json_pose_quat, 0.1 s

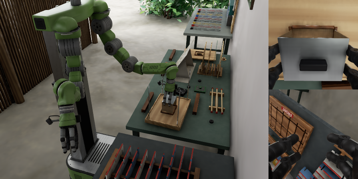R 328 -666 351, 27 -50 -82, -38 73 -57, 46, tips 18 -31 146, 18 31 147, -18 31 147, -18 -31 147. L 589 136 114, -1 1 -100, 8 100 1, 98, tips 19 57 147, 18 -57 147, -18 -57 147, -18 57 147. Base. Camera 846 -1237 1085, -30 79 -54, 94 33 -4
{"right": {"position": [0.328, -0.666, 0.351], "rotation": [0.073, -0.230, 0.926, -0.290], "gripper": 0.046, "thumb": [0.018, -0.031, 0.146], "index": [0.018, 0.031, 0.147], "middle": [-0.018, 0.031, 0.147], "ring": [-0.018, -0.031, 0.147]}, "left": {"position": [0.589, 0.136, 0.114], "rotation": [0.005, -0.040, -0.999, -0.003], "gripper": 0.098, "thumb": [0.019, 0.057, 0.147], "index": [0.018, -0.057, 0.147], "middle": [-0.018, -0.057, 0.147], "ring": [-0.018, 0.057, 0.147]}, "base": [0.000, 0.000, 0.000]}

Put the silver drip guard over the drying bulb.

{"left": {"position": [0.588, 0.135, 0.110], "gripper": 0.084, "thumb": [0.019, 0.041, 0.148], "index": [0.018, -0.031, 0.147], "middle": [-0.018, -0.031, 0.147], "ring": [-0.018, 0.030, 0.147]}}
